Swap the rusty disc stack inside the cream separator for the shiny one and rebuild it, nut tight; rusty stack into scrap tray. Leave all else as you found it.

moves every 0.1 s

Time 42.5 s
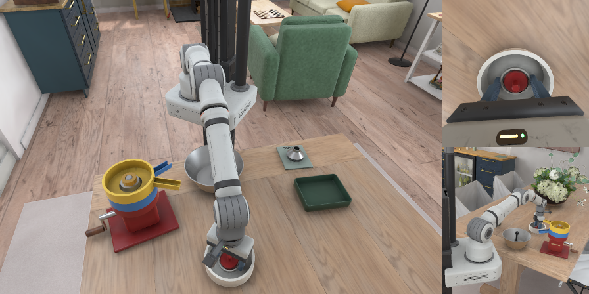C542 R506687340500600500412500547062e490596425

hold
R500501500500500500512
hold
hold
hold
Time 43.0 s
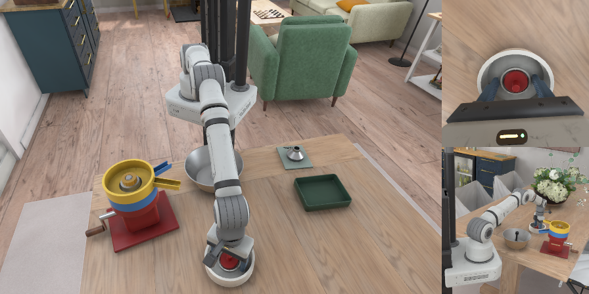C542 R506687340500600500412500547074e490596425

hold
R500495501
R499485501
R499469501500502500500
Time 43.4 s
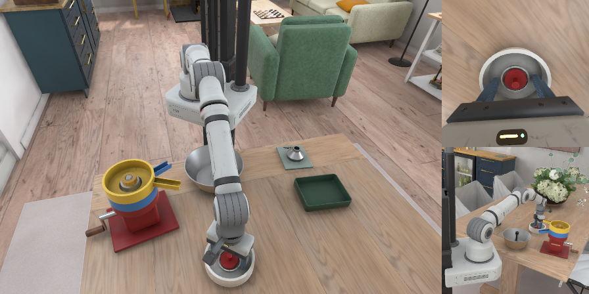C542 R506683340500600500412500547074e490594426

R499455501500505500460
R496446503500508500460
R492444506500510500460
R486446510500511500460
